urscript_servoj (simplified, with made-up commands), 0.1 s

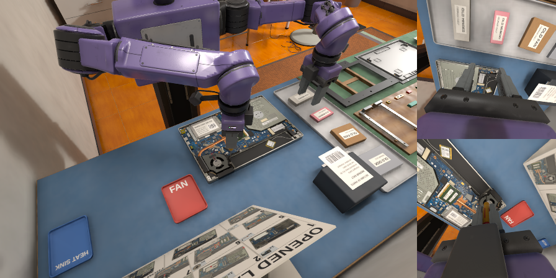R joints 114 2 73 69 -31 -102 27, 520 54 931, 0 0 -100, 92 -39 0, 16. L joints 89 80 105 116 -38 -128 1, 428 360 922, 0 0 -100, 99 16 0, 50. Torso joints 632. Base. Camera 846 -97 1390, -60 16 -78, 31 95 -4
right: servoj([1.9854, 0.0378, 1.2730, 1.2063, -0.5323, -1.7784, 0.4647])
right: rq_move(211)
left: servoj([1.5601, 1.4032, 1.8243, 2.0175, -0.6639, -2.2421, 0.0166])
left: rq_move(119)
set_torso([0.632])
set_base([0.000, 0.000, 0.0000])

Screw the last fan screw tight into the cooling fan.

right: servoj([2.0934, -0.0075, 1.1145, 1.2083, -0.4116, -1.6601, 1.0843])
right: rq_move(254)
left: servoj([1.5591, 1.4025, 1.8240, 2.0162, -0.6651, -2.2411, 0.0152])
set_base([0.000, 0.000, -0.0001])
